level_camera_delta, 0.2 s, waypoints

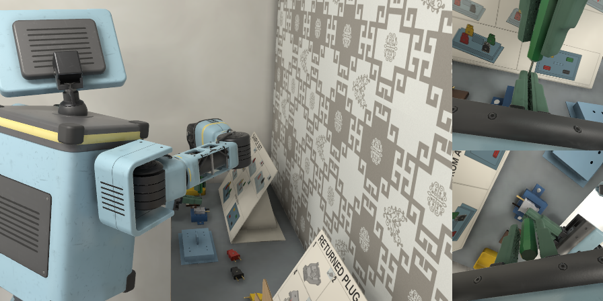R -93 677 1440, 0 100 -1, -59 -1 -81, 26. L -99 738 1438, 97 20 12, 12 0 -99, 3. Base. Camera 812, 0 35 94, 100 -1 0

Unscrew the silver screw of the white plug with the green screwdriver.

R500500500500555499500 L500500500500500500503 B500500500
